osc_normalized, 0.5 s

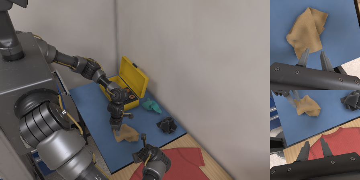R 434 -219 140, 18 50 -85, 97 -20 9, 34. L 426 25 68, 4 -4 -100, -65 -76 1, 35. Base. Camera 88 -672 1072, 41 64 -65, 85 -52 3

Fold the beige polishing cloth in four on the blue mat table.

[0.000, 0.000, 0.000, 0.000, 0.000, 0.000, 0.37, -0.092, -0.117, -0.179, 0.072, 0.041, -0.376, 0.36, 0.000, 0.000, 0.000]
